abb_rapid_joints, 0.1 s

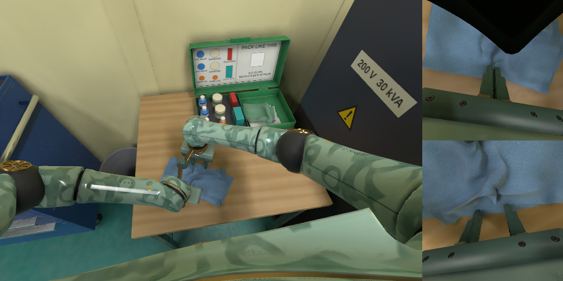R joints 50 5 -79 55 77 -86 -76, 446 -38 18, -3 1 -100, 45 89 -1, 40. L joints 59 16 -116 96 44 -69 102, 346 16 25, 34 -17 -93, -45 -89 0, 2. Torso joints 443. Base. Head -11 56. Camera 105 -14 688, 55 -11 -83, -20 -98 0
T_ROB_R: MoveAbsJ [50.2,4.9,-79.0,55.5,77.2,-85.9,-75.6], vmax, fine, tool0;
T_ROB_R: g_MoveTo 40.4;
T_ROB_L: MoveAbsJ [59.4,15.8,-116.1,96.0,43.6,-69.2,102.2], vmax, fine, tool0;
T_ROB_L: g_MoveTo 2.1;
Set_torso [442.7];
Set_base [0.0,0.0,0.0];
Set_head [-11.4,56.2];

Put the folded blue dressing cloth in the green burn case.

T_ROB_R: MoveAbsJ [50.1,5.1,-79.1,56.0,76.6,-85.7,-74.2], vmax, fine, tool0;
T_ROB_L: g_MoveTo 4.5;
Set_base [-0.1,0.1,0.0];
Set_head [-11.3,56.2];
